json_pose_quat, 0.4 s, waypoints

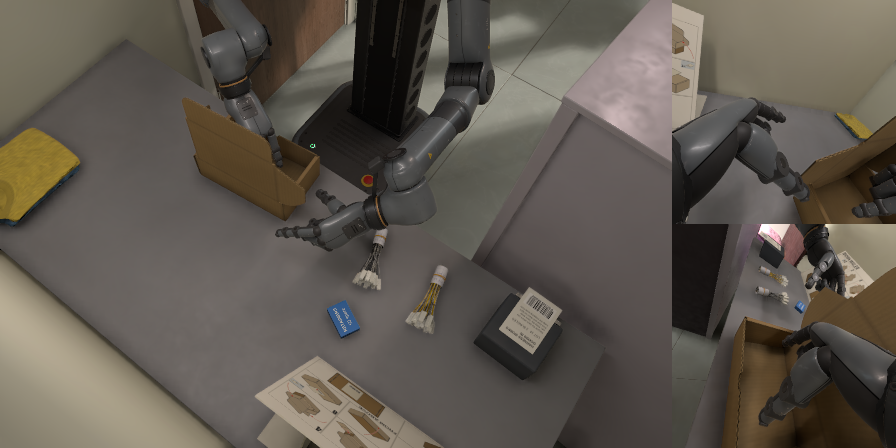R 536 60 108, 1 0 -100, 42 91 0, 71, tips 17 -13 122, 29 105 124, 6 44 75, -13 41 67. L 644 260 166, 1 -84 -53, -100 -1 0, 70, tips 17 12 122, 29 -105 124, 6 -44 75, -13 -40 67. Base. Camera 1022 601 1146, -37 -26 -89, -59 81 1
{"right": {"position": [0.536, 0.060, 0.108], "rotation": [0.004, 0.215, 0.977, -0.001], "gripper": 0.071, "thumb": [0.017, -0.013, 0.122], "index": [0.029, 0.105, 0.124], "middle": [0.006, 0.044, 0.075], "ring": [-0.013, 0.041, 0.067]}, "left": {"position": [0.644, 0.260, 0.166], "rotation": [0.339, 0.623, -0.616, 0.343], "gripper": 0.070, "thumb": [0.017, 0.012, 0.122], "index": [0.029, -0.105, 0.124], "middle": [0.006, -0.044, 0.075], "ring": [-0.013, -0.040, 0.067]}, "base": [0.000, 0.000, 0.000]}

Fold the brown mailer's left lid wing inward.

{"right": {"position": [0.532, 0.067, 0.029], "rotation": [0.003, 0.211, 0.978, -0.002], "gripper": 0.070}, "left": {"position": [0.643, 0.269, 0.166], "rotation": [0.337, 0.627, -0.612, 0.345], "gripper": 0.044, "thumb": [0.017, -0.006, 0.124], "index": [0.027, -0.086, 0.125]}, "base": [0.000, 0.000, -0.001]}
